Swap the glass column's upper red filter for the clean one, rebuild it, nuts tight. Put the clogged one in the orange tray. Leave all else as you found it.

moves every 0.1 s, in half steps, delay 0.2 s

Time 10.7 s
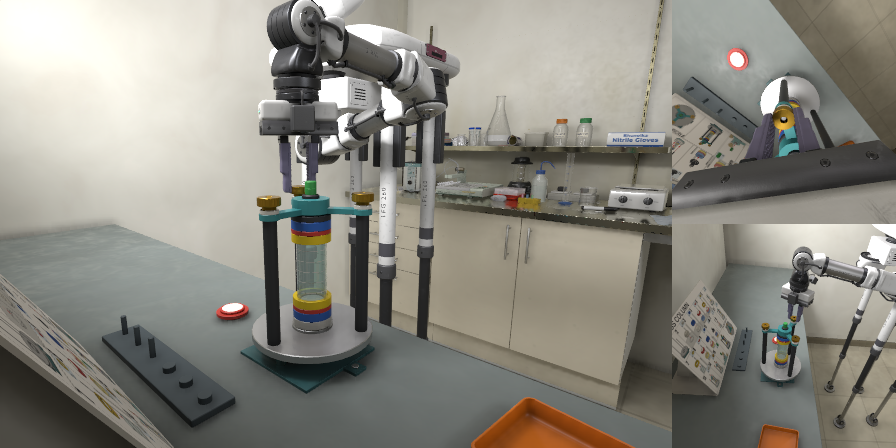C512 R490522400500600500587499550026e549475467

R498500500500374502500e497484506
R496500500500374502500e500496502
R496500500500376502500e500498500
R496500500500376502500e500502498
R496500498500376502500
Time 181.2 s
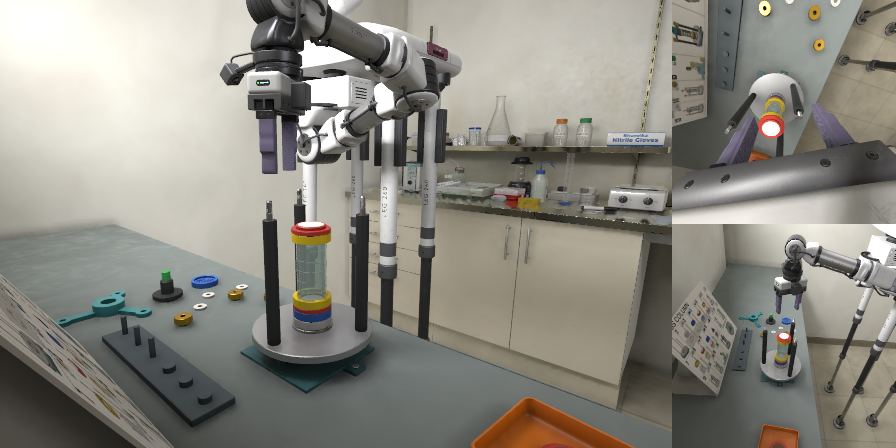C512 R480514401500600499520501598072e544473462

R411508595
R414516593
R416528591
R418540587
R423556582e461518466
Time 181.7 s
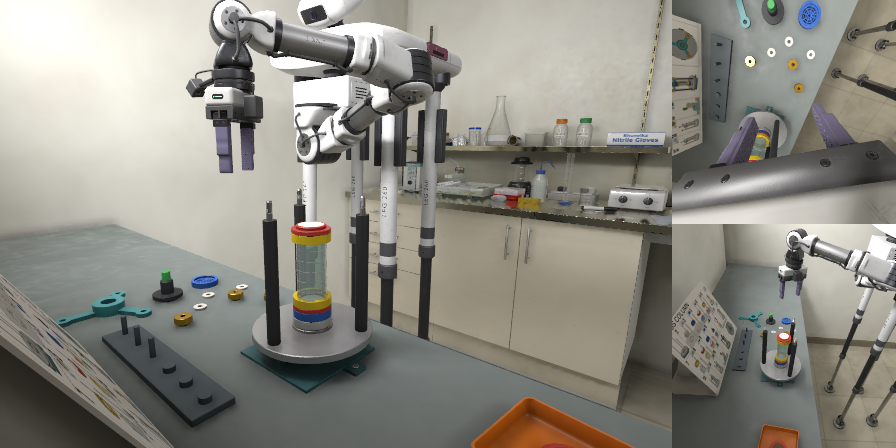C512 R457517425500600499520501598072e538469459

R431570572e456548454
R440586561e458552456
R449598552e459542464
R460610543e465544469
R469616533e468552471
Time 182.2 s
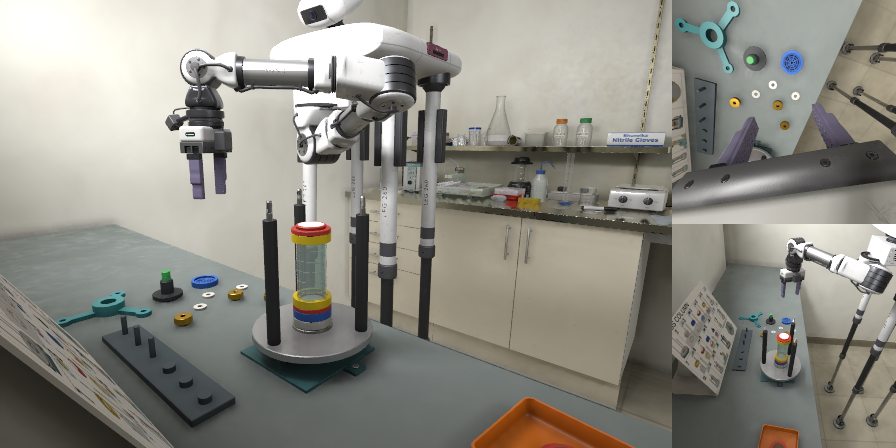C512 R439534444500600500520500598072e528478450

R478618522e474554476
R487612513
R494592505
R498568502
R498536500
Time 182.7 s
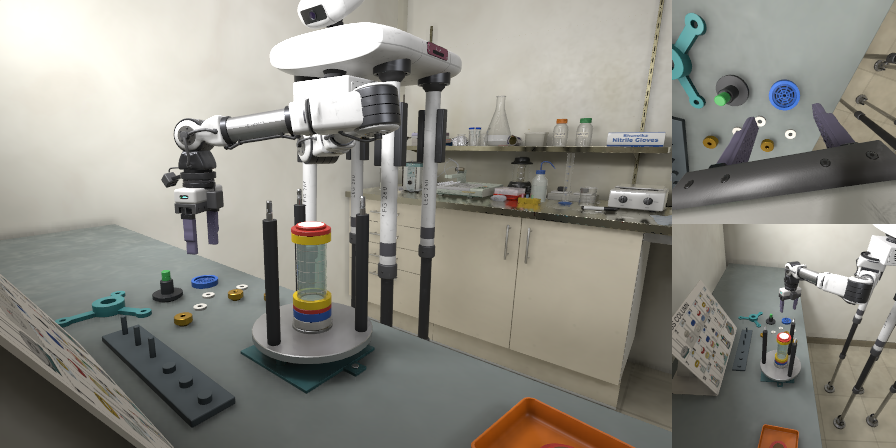C512 R433564450500600500520500598072e521491444

R500512500
R500500500
hold
R500502500
R500518500
R498532500
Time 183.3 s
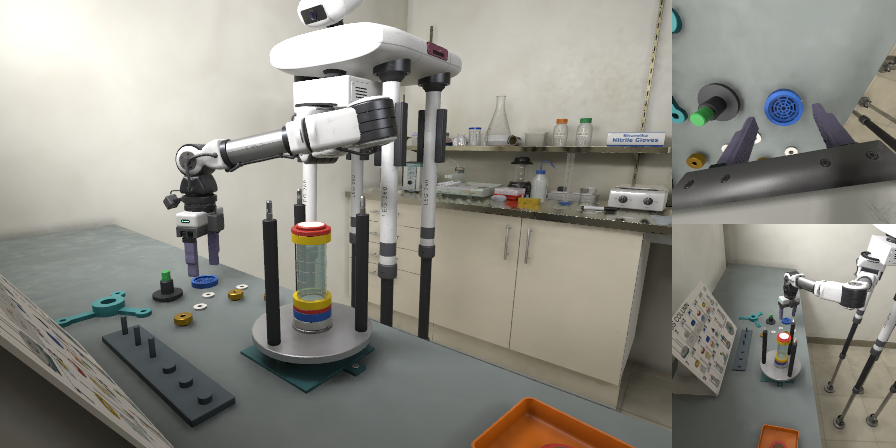C512 R432571451500600500520500598072e520493443

R498536500
R500528500
hold
R500504500
hold
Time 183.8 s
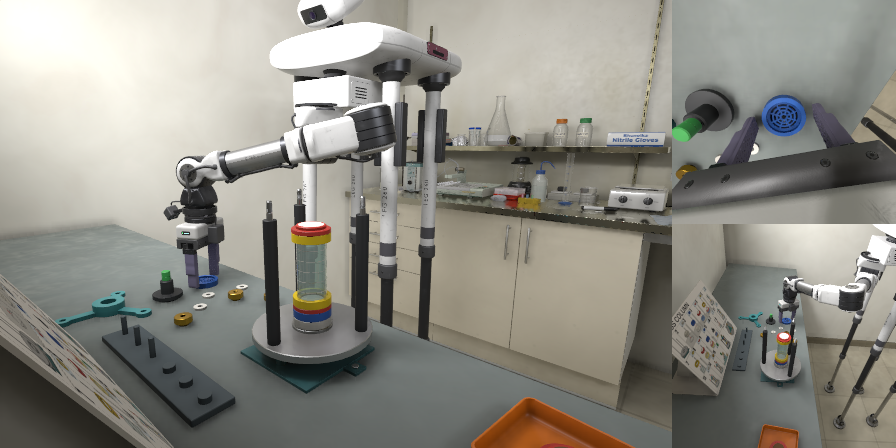C512 R432578451500600500520500598072e519497443

R500500500500500500474
hold
hold
hold
hold
hold
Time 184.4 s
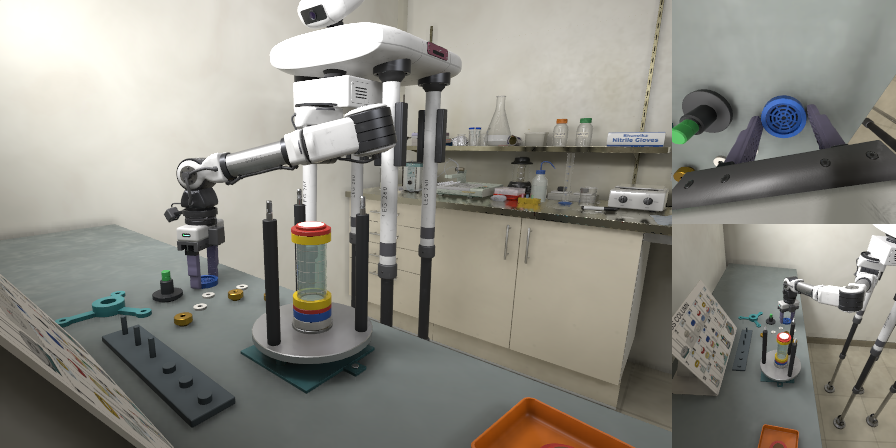C512 R432578451500600500520500598055e519497443

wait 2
R500478500
R500450498
R504416496
R508396495
R513382487
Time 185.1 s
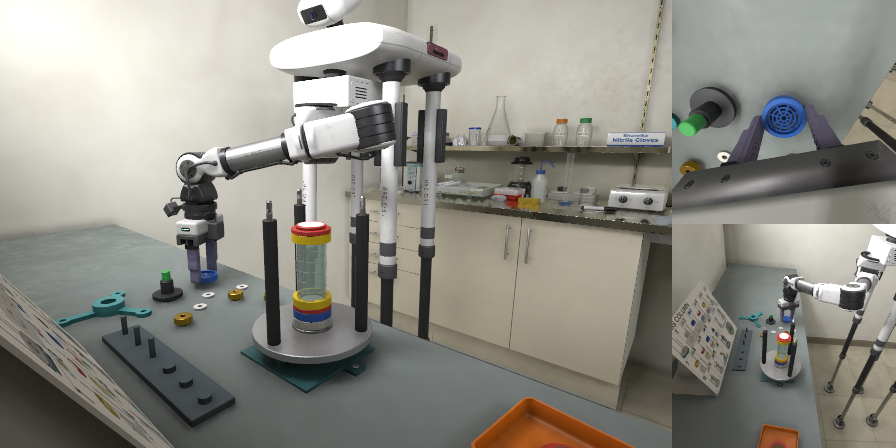C512 R432571450500600500520500598055e521491444

R520378480
R529380470
R538386461
R546396452
R555408443
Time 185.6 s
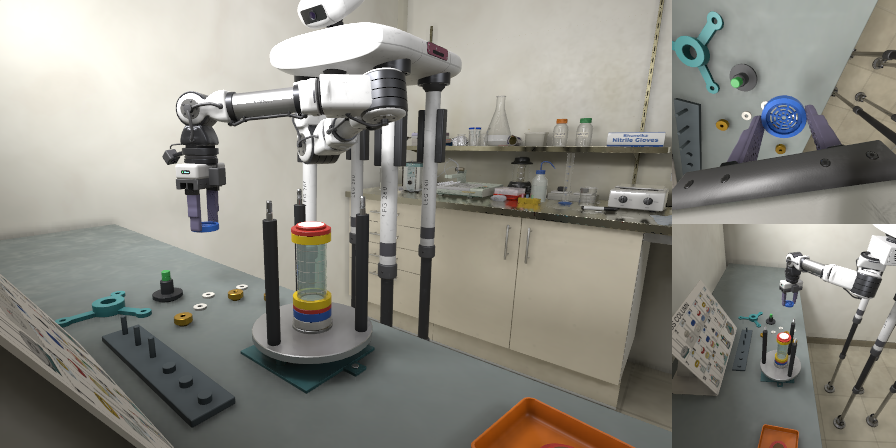C512 R437540445499600500520500598055e529477450

R566422429
R573434422
R580450415
R584462411
R586478407
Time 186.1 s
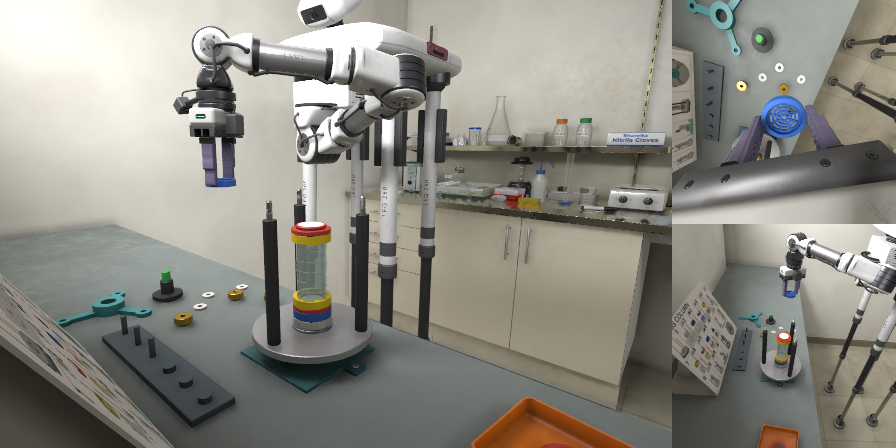C512 R454519428499600500520500598055e539473458

R586488407
R589496405
R587498405
R587500405
R584502407
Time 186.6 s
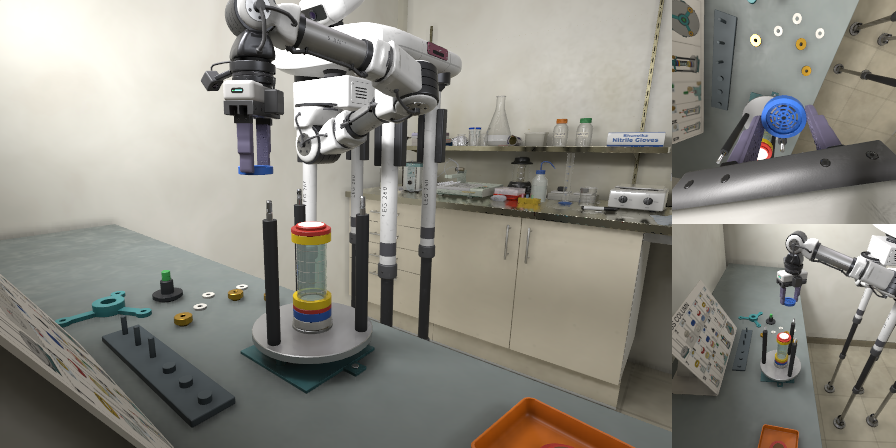C512 R476514404499600500520500598055e544476460

R575510420
R558518435
R534540459
R514558481
R502560496
